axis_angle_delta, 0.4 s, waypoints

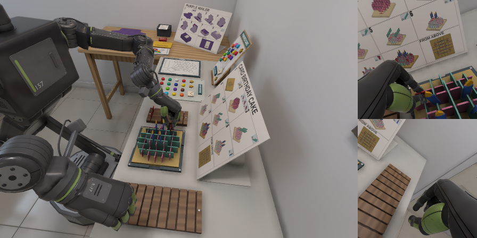R 526 -327 162, 0 0 -100, 99 11 0, 2, tips 15 34 125, 16 59 125, 6 44 74, -10 41 66, -21 39 59. L 552 24 77, 8 -30 -95, -97 -24 -1, 0, tips 15 -39 125, 16 -53 126, 7 -44 68, -10 -41 61, -21 -41 55. Base. Camera 667 -439 591, -13 70 -70, 97 22 5

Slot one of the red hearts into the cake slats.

right position: 0.0 0.0 0.0; gripper: 0.3; thumb: 0.0 0.0 0.0; index: 0.0 0.1 0.0; middle: 0.0 0.0 0.0; ring: 0.0 0.0 -0.1; little: 0.0 0.0 -0.1
left position: 0.1 0.0 -0.7; gripper: 0.0; thumb: 0.1 -0.4 -0.2; index: 0.1 0.6 -0.2; middle: 0.0 0.0 0.0; ring: 0.0 0.0 0.0; little: 0.0 0.0 0.0
base: 0.0 0.0 0.0
